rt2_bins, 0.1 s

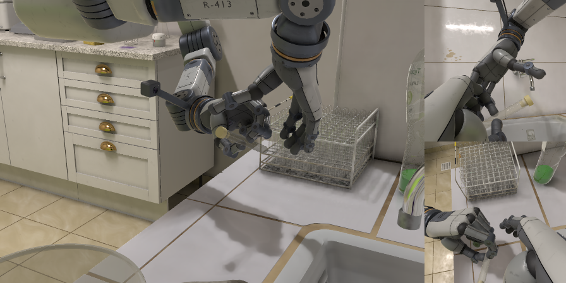R 446 -202 158, -65 -8 -76, 41 80 -43, 96, tips 15 -25 116, 21 118 117, 4 119 118, -12 119 114, -28 116 93. L 442 -195 124, 61 -67 -43, -67 -15 -73, 0, tips 19 -35 106, 19 -55 108, 6 -45 62, -10 -43 56, -22 -41 51. Camera 699 -798 358, -44 84 -33, 88 47 1

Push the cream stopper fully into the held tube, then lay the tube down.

0 127 130 125 130 131 136 0 128 128 128 128 128 128 128 128 128 128 128 128 128 128 128 128 128 128 128 128 128 255 128 128 128 128 128 128 128 128 128 128 128 128 128 128 128
